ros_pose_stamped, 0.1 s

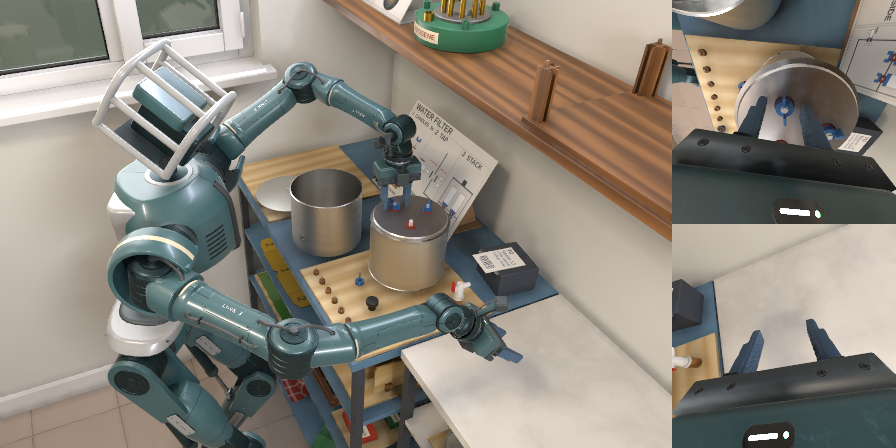R 754 -182 134, 72 25 -64, 33 -94 0, 60. L 521 224 208, 0 0 -100, 94 33 0, 46. Base. Camera 452 -1111 1108, -5 81 -59, 100 6 0
right_pose: {position: {x: 0.7544, y: -0.1821, z: 0.1339}, orientation: {x: -0.894, y: -0.150, z: -0.415, w: 0.071}}
right_gripper: {position: 0.0604}
left_pose: {position: {x: 0.5213, y: 0.2244, z: 0.2075}, orientation: {x: -0.578, y: -0.816, z: -0.002, w: 0.001}}
left_gripper: {position: 0.0464}
base: {forward: 0.0000, left: 0.0000, turn_left: 0.000}

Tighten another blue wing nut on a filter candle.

right_pose: {position: {x: 0.7546, y: -0.1820, z: 0.1338}, orientation: {x: -0.894, y: -0.150, z: -0.415, w: 0.071}}
left_pose: {position: {x: 0.5213, y: 0.2244, z: 0.2075}, orientation: {x: -0.440, y: -0.898, z: -0.002, w: 0.002}}
left_gripper: {position: 0.0134}
